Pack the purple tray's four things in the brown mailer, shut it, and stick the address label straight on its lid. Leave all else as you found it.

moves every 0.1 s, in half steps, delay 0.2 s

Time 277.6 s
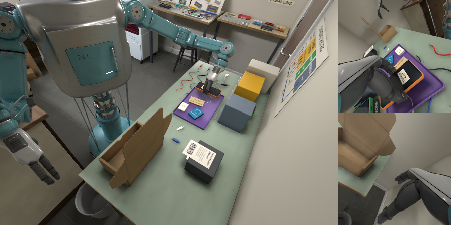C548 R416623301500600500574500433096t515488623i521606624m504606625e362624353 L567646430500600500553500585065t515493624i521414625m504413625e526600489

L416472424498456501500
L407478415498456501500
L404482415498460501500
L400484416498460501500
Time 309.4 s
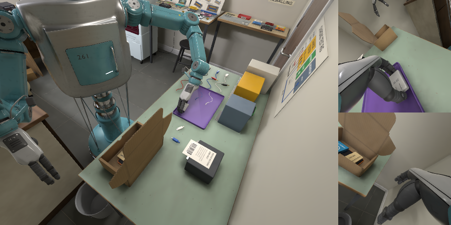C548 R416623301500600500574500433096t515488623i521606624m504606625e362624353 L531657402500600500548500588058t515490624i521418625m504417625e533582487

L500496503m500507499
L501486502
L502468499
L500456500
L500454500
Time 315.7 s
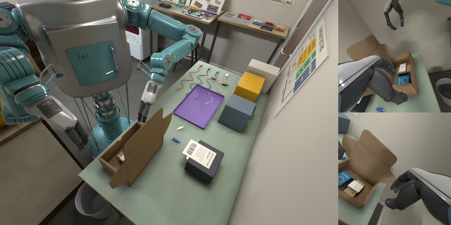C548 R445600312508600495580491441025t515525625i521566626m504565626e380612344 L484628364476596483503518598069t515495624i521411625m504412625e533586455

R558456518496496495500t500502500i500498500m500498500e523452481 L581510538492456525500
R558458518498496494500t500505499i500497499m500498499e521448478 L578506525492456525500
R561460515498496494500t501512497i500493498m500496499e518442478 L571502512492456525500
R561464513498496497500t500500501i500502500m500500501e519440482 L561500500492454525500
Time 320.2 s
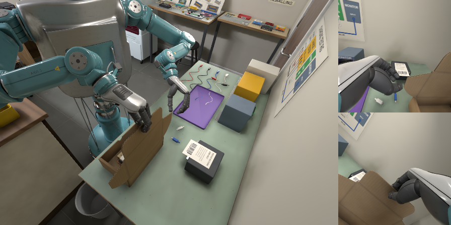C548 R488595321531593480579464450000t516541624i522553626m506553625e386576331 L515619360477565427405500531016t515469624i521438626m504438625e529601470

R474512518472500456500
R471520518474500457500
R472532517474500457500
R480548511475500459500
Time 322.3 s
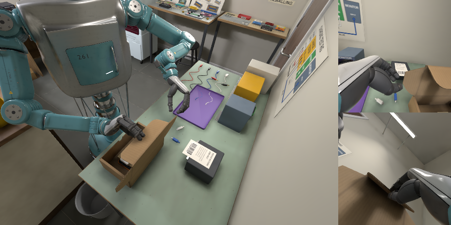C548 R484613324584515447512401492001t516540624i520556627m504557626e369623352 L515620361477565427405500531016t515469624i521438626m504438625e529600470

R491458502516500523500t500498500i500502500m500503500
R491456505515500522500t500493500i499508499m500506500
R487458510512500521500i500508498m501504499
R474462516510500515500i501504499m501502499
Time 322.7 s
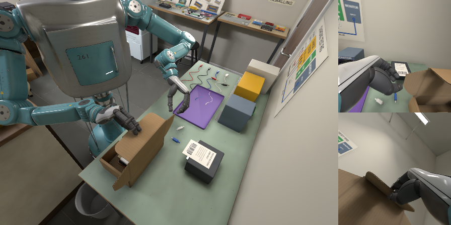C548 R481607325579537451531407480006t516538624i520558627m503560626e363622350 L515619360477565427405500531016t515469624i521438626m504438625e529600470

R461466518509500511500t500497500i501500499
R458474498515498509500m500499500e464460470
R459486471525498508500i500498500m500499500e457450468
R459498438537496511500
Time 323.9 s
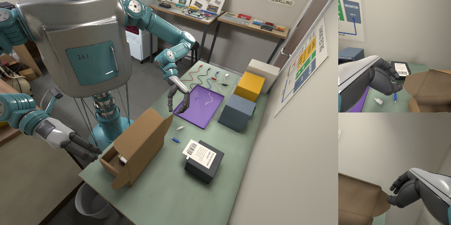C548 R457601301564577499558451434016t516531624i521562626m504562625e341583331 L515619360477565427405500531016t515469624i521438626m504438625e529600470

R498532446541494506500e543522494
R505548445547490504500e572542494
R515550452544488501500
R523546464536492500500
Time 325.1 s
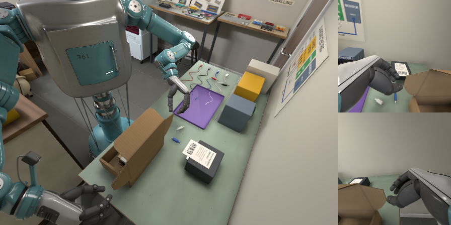C548 R465619280556564553568500427016t516531624i521562626m504562625e384583332 L515620360477565427405500531016t515469624i521438626m504438625e529600470

hold
R505500509 L496500482
R511500520498502501500 L490500465
R516502526 L484500461
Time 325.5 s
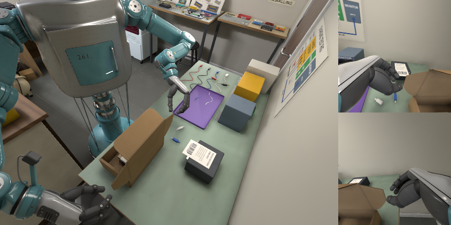C548 R465619280556564552568500427016t516531624i521562626m504562625e383583332 L515620360477565427405500531016t515469624i521438626m504438625e529600470

R517500528 L482500468
R516500526 L482500471
R513498520 L484500474
R506500511 L490500485
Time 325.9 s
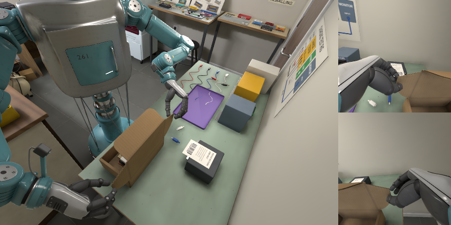C548 R468620285556565551567500426016t516531624i521562626m504562625e376586331 L512619353476565428405500531016t515469624i521438626m504438625e527604462

L496500495
R501500502
hold
Rt500502500i500497500m500497500 Lt500497500i500504500m500503500
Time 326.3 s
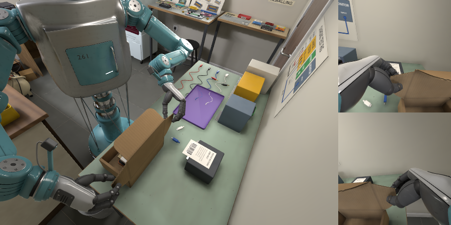C548 R470619288556565551567500426016t516531624i521562626m504562625e375586330 L510620349477565428405500531016t515469624i521438626m504438625e526605457

Rt500504500i500494500m500495500 Lt500495500i500506500m500505500
Rm500494500 Lt500495500
Rt499504500i500494500m500494500 Lt500495500i500506500m500505500
Rt499504500i500494499m500494499 Lt500495500i500506500m500505500
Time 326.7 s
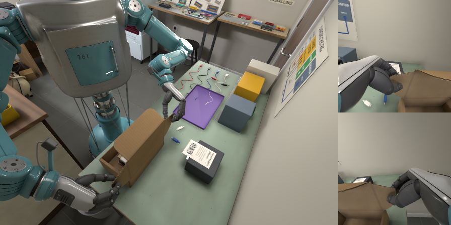C548 R470619288556565551567500426012t516533624i521560626m504560626e375586330 L510619349477565427405500531012t515467624i521440626m504440625e526605457

Rt500504500i500494499m500494499 Li500506500m500505500
Rt500504500m500499499 Lt500499500m500501500
Rt501504499m501498499 Lt501492497i499506497m500502498
Rt501512495i499494497m501496497 Lt502484493i499510495m500505497
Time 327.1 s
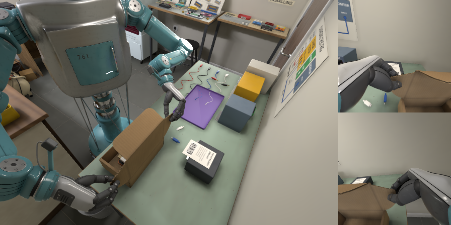C548 R470619288556565551567500426002t515537624i521553625m504554626e375586330 L510619350477565427405500531002t515462625i521447626m504445626e526605458

Rt502519492i499488495m501492497 Lt502478490i499513493m500507496
R500500500500504500500t502520491i499487494m500492496 L500500500500498500500
R496500501500516500500m500492496 L497500502500486500500t502480492m501507497
R491500505500528500500m500492496e437486489 L491498505500472500500
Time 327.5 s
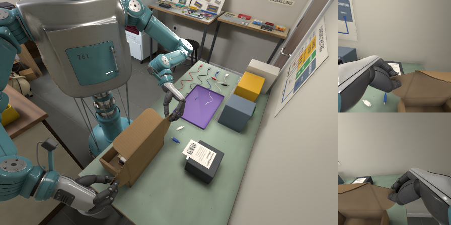C548 R470620288556565552567500426000t515539624i521551625m504554625e375586330 L510620349476565428405500531000t515460624i521449625m504445625e526605457

R488500507500534500500e433474487 L488498504500466500500e476520457
R489500509500536500500 L488498504499464498500e473520453
R490500510500534500500e459466494 L488500504499464498500e470520452
R490500513502532499500e466486499 L485500504500468500500t503480492m500509496
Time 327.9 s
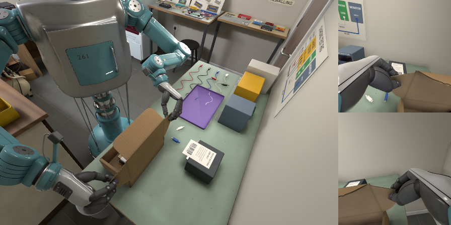C548 R469620288564565541553500416000t515539623i522550625m504554625e365584329 L509620350489565425401500515000t515460624i523449625m505445625e522608452

R488502514502532499500e474512503 L482498504500468500500
R489502519502536499500t504519493m501490495e478530507 L478500502500464500500
R489500522500536500500 L473500501500464500500e447520443
R490500526500532500500 L463496491497472500500e417546451
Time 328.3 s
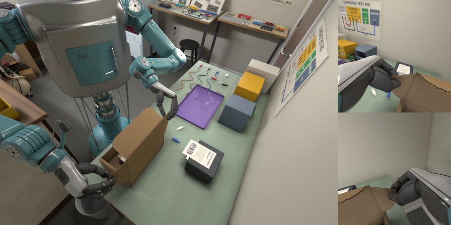C548 R467620290572565524532500405000t514539623i522550624m503555626e357581328 L507619351508565424401500490000t514460624i523449625m505444626e516612442

R492500532502530499500 L461498490497474500500t505481492m500511494e357588465
R497500541502528499500 L464504490501472502500e353574469
R503500546500524500500 L462508487503474500500e380534465
R512500547500520500500i498486494m501494497 L462502474500480500500e413506462
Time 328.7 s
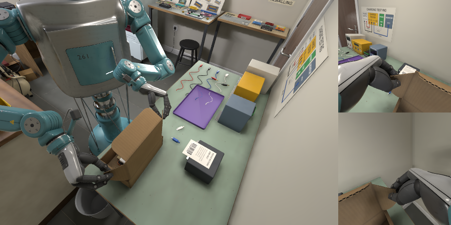C548 R464620295576565506508500400000t515540624i522552625m504553625e354587330 L501619350526563427406500467000t515459623i523448625m505444626e497623432

R517502548502514499500 L462502469499486498500i497515493e435494463
R508508542499508496500t500520491m500498499 L464508477496492495500m500507497
R497518538497504492500 L464518490495496491500
R486528534495500491500m500499500 L464526503494500489500t500480491i496517493m500502499
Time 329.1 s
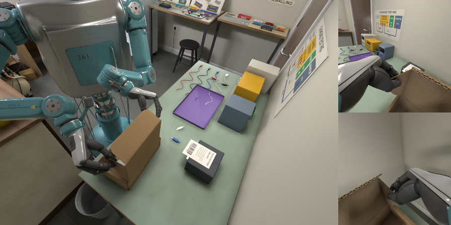C548 R465619303576564493491499400000t519538624i523553626m505549623e358591331 L494619347537564433413500451000t517459624i523446626m504448624e477626424

R482534532494496489500 L466534509493504488500e497516522
R482540529493494488500 L469542509493506488500e509516524
R484546528492494486500t497520492i496481492m500499500 L472546510493506488500t498481492e510514523
R487548523492492486500 L476550509494506487500e509512524
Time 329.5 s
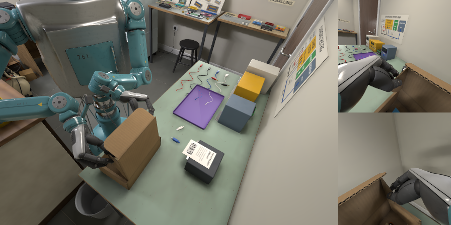C548 R461623308581557486487495401000t519538624i524556626m504549624e354597333 L488623348545557431415504448000t519460624i524444626m504448624e473628426

R489550519493492488500 L482552509494504487500e507512522
R490550513494494489500 L487554510493504488500e497518528
R489548509494496489500e479542532 L493552511494504489500e487524536
R495530507e487532526 L497534505498506494500t497482492i495520491e488516527
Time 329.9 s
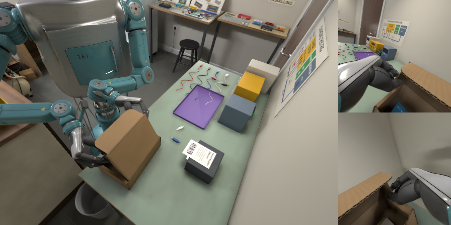C548 R456630311587546483487489401000t518539624i523556627m504549624e347605338 L482630352551546427416510447000t520459624i524444627m504448624e475631430

L497520500
hold
Lt495480492i493521491m500502500
Rt499516494i497485494m500499500
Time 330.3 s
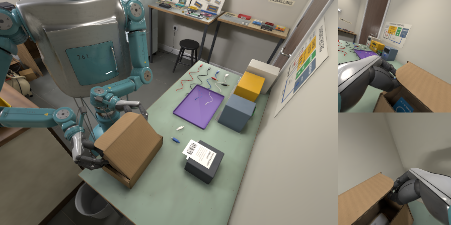C548 R455636312590541482487487402000t517539624i523555626m504550624e344610343 L482635354554540426416513447000t520460624i527444627m504449623e473634435

R506504501t500506498i499494498m500499500
R506500501t501500500i500501500m500501500e499508506
R504498499t500499500i501502500e499510508 Lt495481492i503518492m501504498
R504498499t500499500i500502500m500503500e499508506
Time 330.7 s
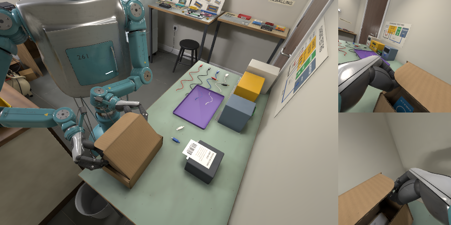C548 R454636312590541483487487402000t516538624i523555626m504550625e344610343 L482636353553540426416513447000t519460624i516446626m504448624e472634434

R503498498t500498500i500502500m500503500
Rt500495499i500505499m500507500
Rt499494500i500507499m500509501 Lt494482492m500504498
Rt499496500i499506499m500508501
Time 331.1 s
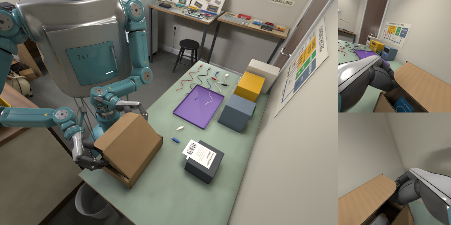C548 R455636312589542484488487402004t517536625i523558627m504552625e344612344 L482636353553541426416514447000t518460624i517446626m505448624e472634434

Ri498504499
Rt499500500i498500500m500502500 L500506500
Ri499498500m500501500 Lt494482492i503519492
R499502498
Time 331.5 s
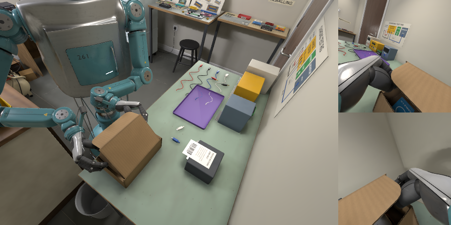C548 R455636312589542484488487402017t516531624i522565625m504561625e344612344 L482636353553541425416513448000t517460624i517446625m504448624e473634435

Ri500498500
hold
Lt492482492m500502499
hold
R492502503t500495500i500505500m500505500
R473500511t500489500i500511500m500511500
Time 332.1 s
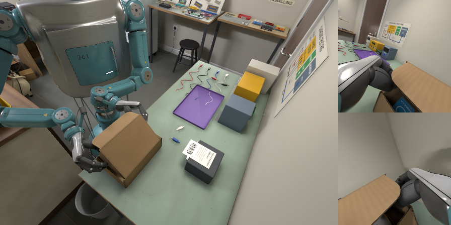C548 R455636312589542484488487402016t515531624i521562625m504562625e344612344 L482636353552541425416513448000t517460624i518446626m504448624e473634435

R457498511t500484500i500516500m500515500
R449492500t500482500i500518500m500516500
R446484484498498501500t500482500i500518500m500518500e445478508
R447472466498496504500t500484500i500515500m500516500e446466502
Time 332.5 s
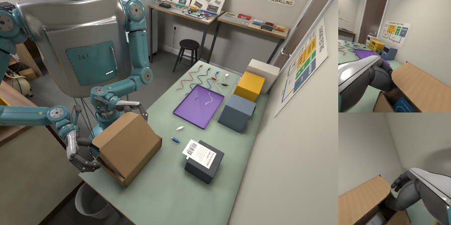C548 R448636313589542484488487402040t515519624i521575626m504574625e339611345 L482636353552541425416513448000t517460624i518446626m504448624e473634435

R459462464497490512500e453446489
R479452476494480525500e467428475
R495446494492470535500m500502500e482420468
R507442505491466540500e494418467
